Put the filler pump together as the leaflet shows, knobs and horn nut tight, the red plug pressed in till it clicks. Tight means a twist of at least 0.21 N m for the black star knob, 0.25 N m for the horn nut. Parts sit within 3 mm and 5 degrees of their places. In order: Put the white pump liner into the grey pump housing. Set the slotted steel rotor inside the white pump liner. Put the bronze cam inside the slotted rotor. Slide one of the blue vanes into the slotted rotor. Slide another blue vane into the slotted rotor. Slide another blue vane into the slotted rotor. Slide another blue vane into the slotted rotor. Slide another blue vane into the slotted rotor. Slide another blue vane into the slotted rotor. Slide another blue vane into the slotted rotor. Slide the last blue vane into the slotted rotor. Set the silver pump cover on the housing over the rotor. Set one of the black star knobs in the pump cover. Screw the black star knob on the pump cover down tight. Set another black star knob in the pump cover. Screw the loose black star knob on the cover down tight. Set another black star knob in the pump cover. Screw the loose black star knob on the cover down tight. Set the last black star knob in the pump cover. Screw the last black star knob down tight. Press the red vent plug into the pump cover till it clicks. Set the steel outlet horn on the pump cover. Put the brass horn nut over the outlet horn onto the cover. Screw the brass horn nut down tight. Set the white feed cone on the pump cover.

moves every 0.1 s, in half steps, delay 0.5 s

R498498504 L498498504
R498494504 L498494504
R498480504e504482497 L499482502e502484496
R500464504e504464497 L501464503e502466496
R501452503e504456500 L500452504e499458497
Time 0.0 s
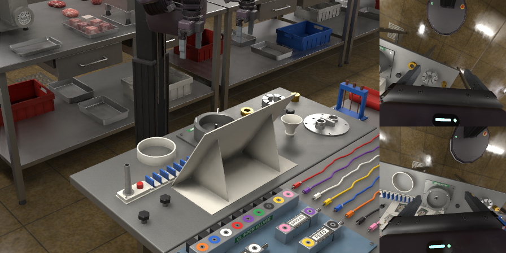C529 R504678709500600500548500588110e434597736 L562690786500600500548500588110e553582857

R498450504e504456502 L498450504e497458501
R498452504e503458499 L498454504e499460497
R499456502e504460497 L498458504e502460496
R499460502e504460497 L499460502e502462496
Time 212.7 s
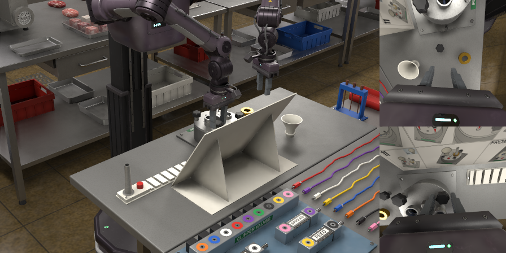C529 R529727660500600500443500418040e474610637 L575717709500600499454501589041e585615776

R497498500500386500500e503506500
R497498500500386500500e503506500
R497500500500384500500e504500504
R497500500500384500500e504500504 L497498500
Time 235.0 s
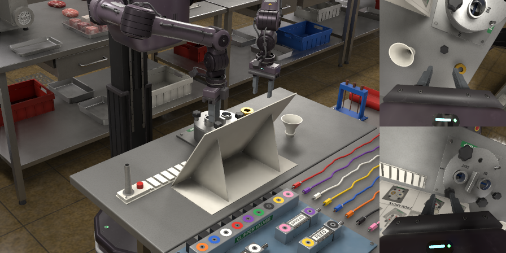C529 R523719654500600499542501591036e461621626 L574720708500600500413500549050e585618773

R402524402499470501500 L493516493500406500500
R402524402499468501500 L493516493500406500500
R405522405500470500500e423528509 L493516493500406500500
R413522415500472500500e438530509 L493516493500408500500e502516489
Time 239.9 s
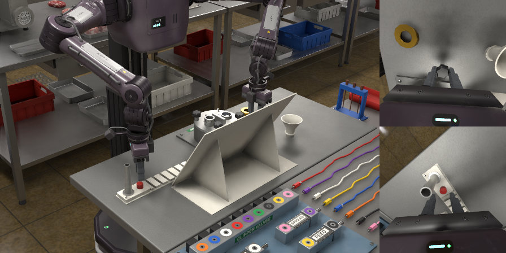C529 R465736594500600500479500598036e405629620 L567740701500600500572499430030e586637765

L421506499500438503500e481466425
L449512500500460503500e486482450
L475512504499480501500
L493508505499492501500
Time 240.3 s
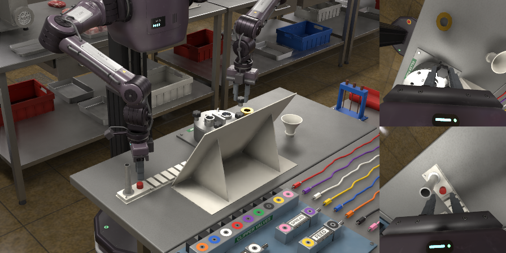C529 R464736594500600500479500598036e405629620 L550721701500600499595499469030e586632761

hold
hold
L499500501
hold
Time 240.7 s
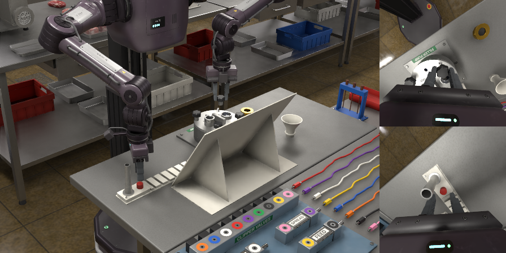C529 R464737594500600500479500598036e405629620 L532721700500600500599500514030e583625745

hold
L500502503
L500508503
L500512503
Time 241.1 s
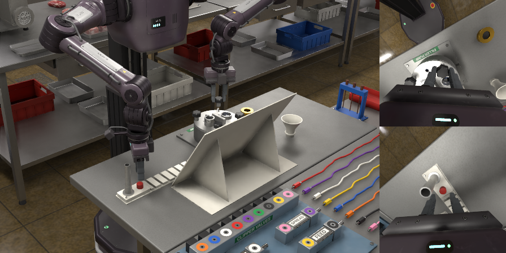C529 R465736594500600500479500598036e405629620 L531722700500600500599500517030e583626745

L500514503
L500514503
L500512503
L500508503
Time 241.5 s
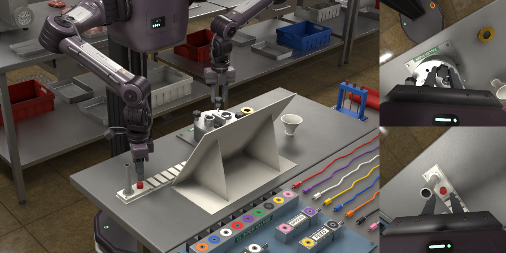C529 R464736594500600500479500598036e405629620 L531723700500600500599500517030e583626745

hold
hold
hold
L500502503500550500500
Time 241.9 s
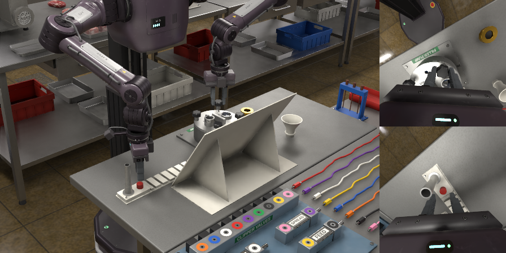C529 R464736594500600500479500598036e405629620 L531726700500600500599500517030e583628744

L499504501500600500500e494486486
L499504501499614499500
L499504501499616499500e494478486
L499504501501616499500
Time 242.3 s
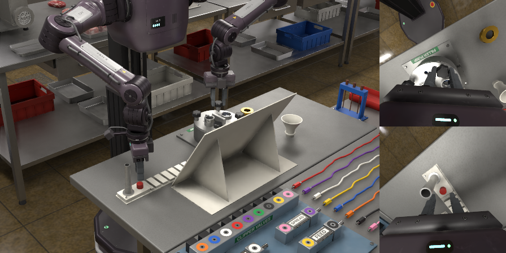C529 R464736594500600500479500598036e405629620 L531726700500600500599500517030e583629744

L499504501500616500500
L499504501499618499500
L499504501499616499500e492478488
L497504503500616500500
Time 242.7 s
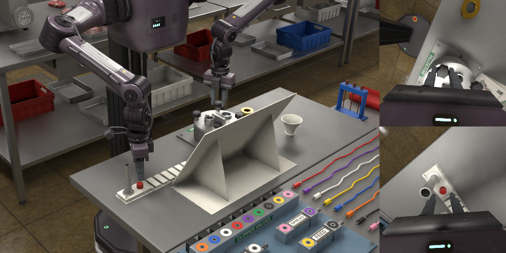C529 R464736594500600500479500598036e406629620 L531726700500600500580500440030e582624742

L497502503500618500500
L497502503500618500500e491478489
L497502503500618500500
L499502504500616500500
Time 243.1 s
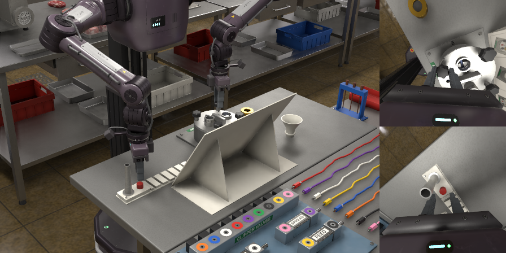C529 R464736594500600500479500598036e406629620 L532727700500600500505500400030e581620740

L499502504500616500500e498500496
L499502504500616500500
L499504504500616500500e500506497
L499504504500618500500
